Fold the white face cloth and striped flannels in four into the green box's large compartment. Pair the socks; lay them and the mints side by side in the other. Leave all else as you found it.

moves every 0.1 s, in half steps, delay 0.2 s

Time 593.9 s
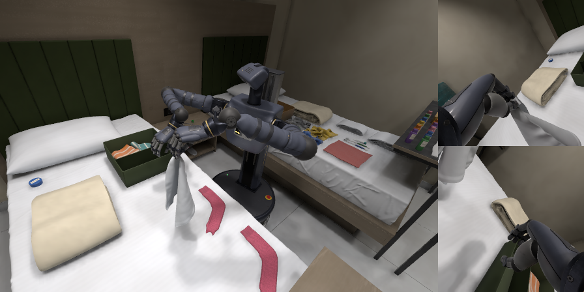C534 R435659470477597495445483418040t515519624i521574626m504574625r488575622l472577609e427615567 L468604399460591493590541516000t516462625i522447626m504450626r487453621l472451609e584598409

hold
hold
hold
hold
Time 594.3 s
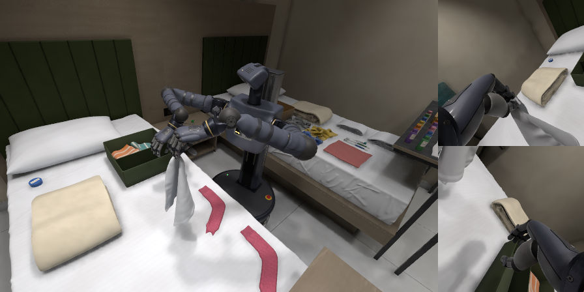C534 R435659470477597495445483418040t515519624i521574626m504574625r488575622l472577609e427615567 L468604399460591493590541516000t516462625i522447626m504450626r487453621l472451609e584598409

hold
hold
hold
hold
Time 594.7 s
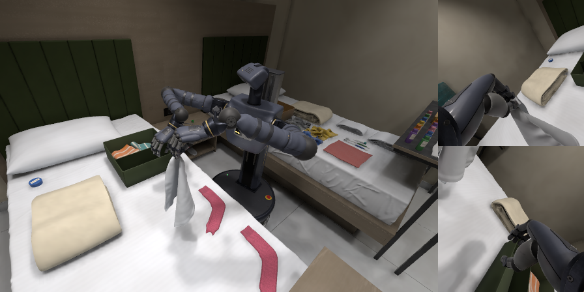C534 R435659470477597495445483418040t515519624i521574626m504574625r488575622l472577609e427615567 L468604399460591493590541516000t516462625i522447626m504450626r487453621l472451609e584598409

hold
hold
hold
hold
hold
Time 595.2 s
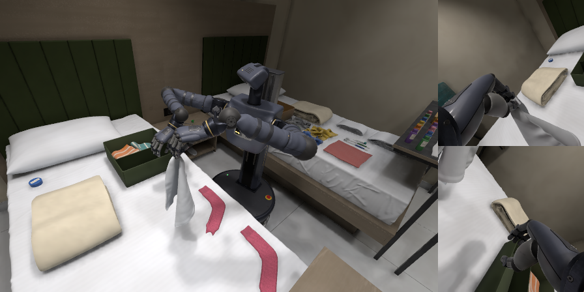C534 R435659470477597495445483418040t515519624i521574626m504574625r488575622l472577609e427615567 L468604399460591493590541516000t516462625i522447626m504450626r487453621l472451609e584598409

hold
hold
hold
hold
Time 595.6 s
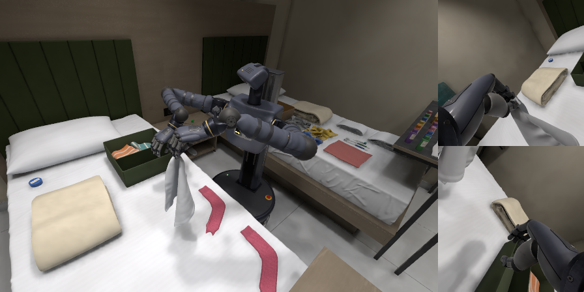C534 R435659470477597495445483418040t515519624i521574626m504574625r488575622l472577609e427615567 L468604399460591493590541516000t516462625i522447626m504450626r487453621l472451609e584598409

hold
hold
hold
hold
hold
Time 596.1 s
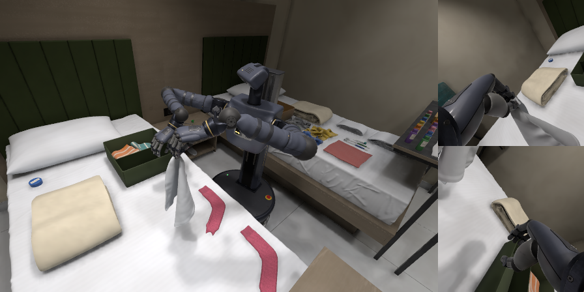C534 R435659470477597495445483418040t515519624i521574626m504574625r488575622l472577609e427615567 L468604399460591493590541516000t516462625i522447626m504450626r487453621l472451609e584598409

hold
R503500493501496502500t500498500i500502500m500502500r500503500l500502500 L503500505500504500500
R504500485503492500500 L506500508500506500500
R505500482502490499500i500502500r500502500l500502500 L506500508499508498500
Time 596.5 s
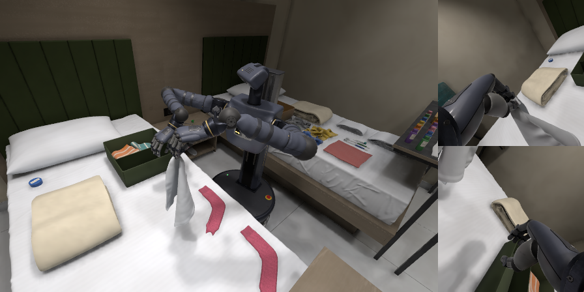C534 R435658470477597495445483418040t515519624i521574626m504574625r488575622l472577609e427615567 L468604400460591493590541516000t516462625i522447626m504450626r487453621l472451609e584598409

R503498483502490499500 L507498510500508497500
R504498485502492499500 L505498511502508499500
R504500485502490499500 L508500511502508499500
R504500478500484500500 L511500512500512497500
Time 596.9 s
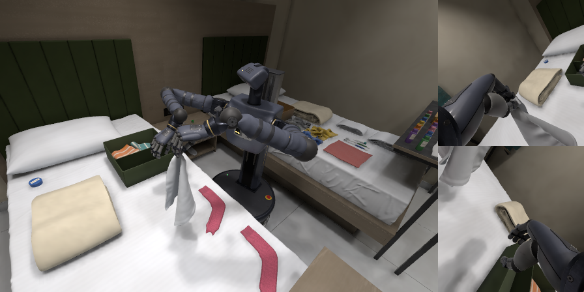C534 R436658467477597495451484415044t515517624i521576626m504576626r488577622l472579609e426614565 L470604401461592495591540512000t516462625i522447626m504450626r487453621l472451609e585599409

R504500470501478502500e499496488 L513498518498516497500
R504502468503474500500e500492486 L514498520498516497500
R505502465503472500500 L515500518500516497500
R505500465503474500500 L515500518500518497500
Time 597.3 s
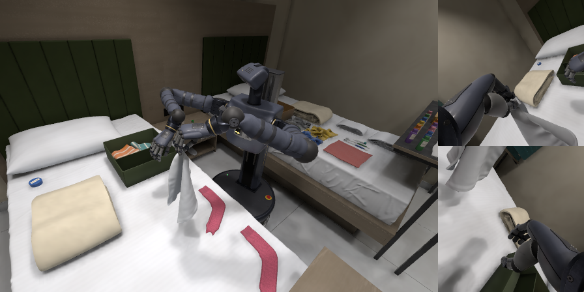C534 R437659461478597494463486408044t515517624i521576626m504576626r488577622l472579609e426614563 L472604405462592499592538502000t516462625i522447626m504450625r487453621l472451609e586600408

R504500468503474500500 L514500520499518496500
R504502468501474502500 L514500520499516496500
R504502468501474502500 L514498520500516497500
R504500468503474500500 L515498518500518497500
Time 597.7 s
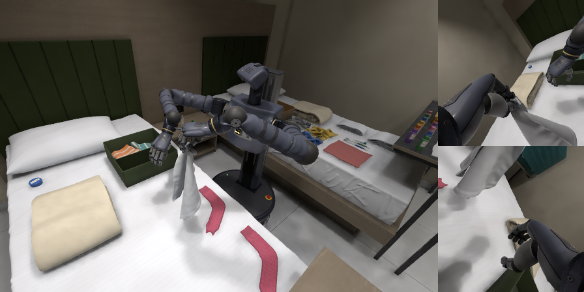C534 R438659454479597492483488402044t515517624i521576626m504576626r488577622l472579609e426613558 L475604409464593503593536490000t516462625i522447626m504450625r487453621l472451609e586602407

R503500466502474499500 L515498518499518496500
R505500465500474500500 L514500520499516496500
R504500468501474502500 L512500521499516496500
R504502468503474500500 L514500520499518496500e498498501
